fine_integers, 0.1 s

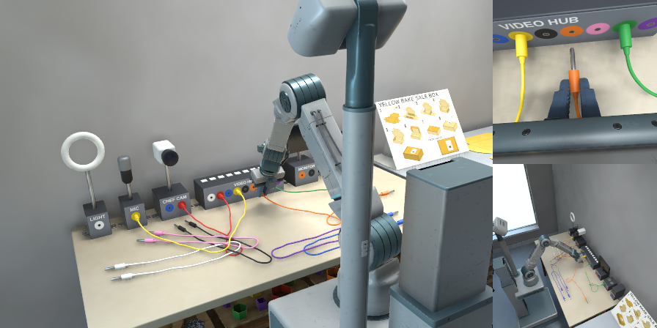R 665 -17 52, 50 0 -87, 0 -100 0, 12. Base. Camera -633 593 703, 86 -37 -35, -41 -91 -6
66534,-1735,5204,30350,71,8097,1227,0,0,0

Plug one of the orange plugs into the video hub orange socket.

67153,-1883,5294,30349,62,8092,0,-1,0,2
